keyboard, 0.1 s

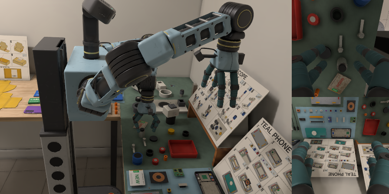R 237 304 653, 0 100 0, -14 0 99, 112, tips 19 -66 131, 19 66 131, -19 66 131, -19 -66 131. L 45 648 945, 2 99 -17, -99 -1 -17, 55, tips 19 36 131, 19 -36 131, -19 -35 131, -19 35 131. Base. Camera 1530, 3 46 89, 100 -7 0

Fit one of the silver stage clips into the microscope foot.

R> w1
